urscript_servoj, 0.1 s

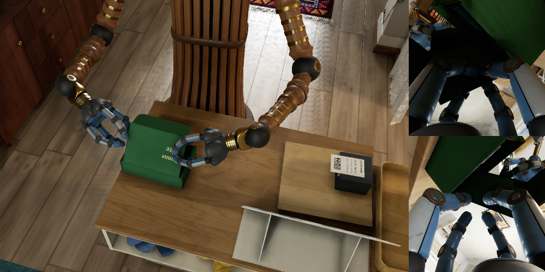R joints 73 26 -74 101 85 -64 -66, 717 -162 977, 46 83 -31, 5 33 94, 33, tips 0 -26 179, 28 0 179, 0 26 179, -26 0 179. L joints 53 40 -75 88 101 -57 -74, 745 44 975, 23 -92 -32, 4 33 -94, 11, tips 0 15 175, 12 3 171, -2 -15 171, -14 0 175. Torso joints 401. Base. Camera 1537 283 2119, -61 -11 -78, -19 98 1
servoj([1.2758, 0.4538, -1.2841, 1.7655, 1.4817, -1.1100, -1.1544]) # right
rq_move(212) # right
set_thumb([0.000, -0.026, 0.179]) # right
set_index([0.028, 0.000, 0.179]) # right
set_middle([0.000, 0.026, 0.179]) # right
set_ring([-0.026, 0.000, 0.179]) # right
servoj([0.9225, 0.6934, -1.3091, 1.5399, 1.7563, -1.0029, -1.2914]) # left
rq_move(241) # left
set_thumb([0.000, 0.015, 0.175]) # left
set_index([0.012, 0.003, 0.171]) # left
set_middle([-0.002, -0.015, 0.171]) # left
set_ring([-0.014, 0.000, 0.175]) # left
set_torso([0.401])
set_base([0.000, 0.000, 0.0000])

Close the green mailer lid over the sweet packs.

servoj([1.2745, 0.4664, -1.2711, 1.7619, 1.4954, -1.1184, -1.1543]) # right
rq_move(176) # right
set_thumb([0.000, -0.042, 0.179]) # right
set_index([0.050, 0.002, 0.179]) # right
set_middle([0.000, 0.042, 0.179]) # right
set_ring([-0.042, 0.000, 0.179]) # right
servoj([0.9335, 0.6725, -1.3067, 1.5445, 1.7528, -0.9995, -1.3365]) # left
rq_move(255) # left
set_thumb([-0.002, 0.009, 0.172]) # left
set_index([0.001, -0.001, 0.163]) # left
set_middle([0.003, -0.008, 0.167]) # left
set_ring([-0.005, 0.010, 0.169]) # left
set_base([0.000, 0.000, 0.0002])
